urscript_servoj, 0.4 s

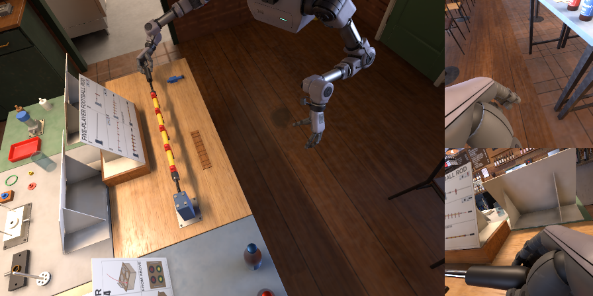R joints -5 64 68 130 -38 -11, 475 -585 960, 39 71 -59, 88 -48 0, 25, tips 13 26 124, 22 68 126, 5 65 125, -12 43 56, -28 40 51. L joints -36 23 135 0 -74 98, 302 347 915, 29 -42 -86, -35 -88 31, 96, tips 15 12 123, 26 -105 124, 5 -106 125, -16 -106 122, -40 -102 103. Torso joints 536. Base. Camera 989 636 1873, -35 -45 -82, -68 73 -11
servoj([-0.0956, 1.1160, 1.1950, 2.2731, -0.6590, -0.1920]) # right
rq_move(189) # right
set_thumb([0.013, 0.026, 0.124]) # right
set_index([0.022, 0.068, 0.126]) # right
set_middle([0.005, 0.065, 0.125]) # right
set_ring([-0.012, 0.043, 0.056]) # right
set_little([-0.028, 0.040, 0.051]) # right
servoj([-0.6233, 0.4001, 2.3503, -0.0037, -1.2936, 1.7062]) # left
rq_move(0) # left
set_thumb([0.015, 0.012, 0.123]) # left
set_index([0.026, -0.105, 0.124]) # left
set_middle([0.005, -0.106, 0.125]) # left
set_ring([-0.016, -0.106, 0.122]) # left
set_little([-0.040, -0.102, 0.103]) # left
set_torso([0.536])
set_base([0.000, 0.000, 0.0000])

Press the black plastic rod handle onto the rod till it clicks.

servoj([-0.0965, 1.1223, 1.1847, 2.2820, -0.6676, -0.2010]) # right
rq_move(182) # right
set_index([0.022, 0.069, 0.126]) # right
set_middle([0.005, 0.066, 0.125]) # right
set_ring([-0.012, 0.042, 0.056]) # right
set_little([-0.027, 0.040, 0.051]) # right
servoj([-0.6243, 0.4010, 2.3501, -0.0036, -1.2919, 1.7074]) # left
set_base([0.000, 0.000, -0.0010])
